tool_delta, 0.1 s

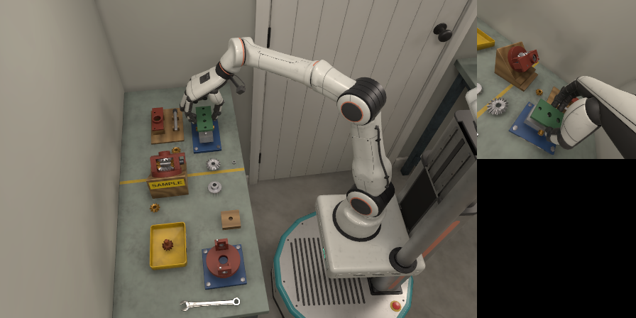R -125 1036 940, -1 100 -1, -99 -2 -12, 50, tips 22 30 176, 33 101 178, 9 101 178, -14 61 80, -31 59 72. Base. Camera 1147, 0 81 59, 100 0 0

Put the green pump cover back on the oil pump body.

R501500502500500500485t502525495i499488498m499488497r500500500l501500501 B500500500
